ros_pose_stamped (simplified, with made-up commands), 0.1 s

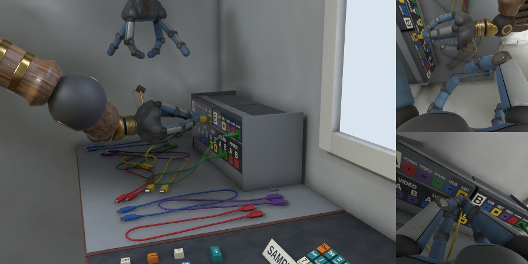R 799 158 955, 100 5 3, 6 -96 -29, 0, tips 0 -7 180, 5 2 182, 0 12 180, -13 -3 180. L 674 207 1139, 0 0 -100, -76 -65 0, 23, tips 0 21 163, 146 0 157, 0 -21 162, -146 0 158. Base. Camera 460 -1056 1209, 27 93 -23, 96 -29 -3
right_pose: {position: {x: 0.7986, y: 0.1577, z: 0.9549}, orientation: {x: -0.692, y: 0.083, z: -0.706, w: 0.123}}
right_gripper: {position: 0.0000}
right_thumb: {thumb_x: 0.0000, thumb_y: -0.0067, thumb_z: 0.1798}
right_index: {index_x: 0.0054, index_y: 0.0025, index_z: 0.1816}
right_middle: {middle_x: 0.0003, middle_y: 0.0118, middle_z: 0.1801}
right_ring: {ring_x: -0.0127, ring_y: -0.0029, ring_z: 0.1796}
left_pose: {position: {x: 0.6735, y: 0.2071, z: 1.1393}, orientation: {x: 0.908, y: -0.419, z: -0.001, w: 0.001}}
left_gripper: {position: 0.0228}
left_thumb: {thumb_x: 0.0000, thumb_y: 0.0212, thumb_z: 0.1628}
left_index: {index_x: 0.1457, index_y: -0.0001, index_z: 0.1575}
left_middle: {middle_x: 0.0000, middle_y: -0.0211, middle_z: 0.1624}
left_ring: {ring_x: -0.1455, ring_y: 0.0003, ring_z: 0.1580}
base: {forward: 0.0000, left: 0.0000, turn_left: 0.000}

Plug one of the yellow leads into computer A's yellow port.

right_pose: {position: {x: 0.8099, y: 0.1556, z: 0.9551}, orientation: {x: -0.695, y: 0.048, z: -0.712, w: 0.083}}
right_thumb: {thumb_x: 0.0000, thumb_y: 0.0157, thumb_z: 0.1653}
right_index: {index_x: -0.0304, index_y: 0.0003, index_z: 0.1577}
right_middle: {middle_x: 0.0005, middle_y: -0.0203, middle_z: 0.1572}
right_ring: {ring_x: 0.0183, ring_y: 0.0002, ring_z: 0.1576}
left_pose: {position: {x: 0.6745, y: 0.2072, z: 1.1387}, orientation: {x: 0.908, y: -0.419, z: -0.001, w: 0.001}}
left_thumb: {thumb_x: 0.0000, thumb_y: 0.0213, thumb_z: 0.1627}
left_index: {index_x: 0.1458, index_y: -0.0001, index_z: 0.1574}
left_middle: {middle_x: 0.0001, middle_y: -0.0215, middle_z: 0.1626}
left_ring: {ring_x: -0.1459, ring_y: 0.0003, ring_z: 0.1582}
base: {forward: -0.0001, left: 0.0000, turn_left: 0.000}
